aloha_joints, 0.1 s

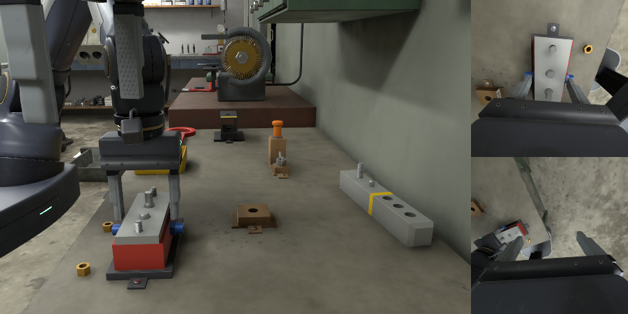R joints -14 29 -13 63 -14 90 3, 530 -251 273, 0 0 -100, 0 -100 0, 110. L joints -31 47 3 91 -23 56 -25, 447 -30 65, 0 0 -100, -96 -29 0, 72. Torso joints 434. Camera 722 -527 313, -25 93 -28, 97 26 -1
[-0.532, 0.821, 0.050, 1.583, -0.401, 0.976, -0.440, 0.66, -0.250, 0.498, -0.231, 1.100, -0.240, 1.571, 0.048, 1.00, 0.434]

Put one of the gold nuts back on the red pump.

[-0.538, 0.801, 0.054, 1.573, -0.393, 1.006, -0.437, 0.66, -0.250, 0.497, -0.231, 1.100, -0.240, 1.571, 0.048, 1.00, 0.434]
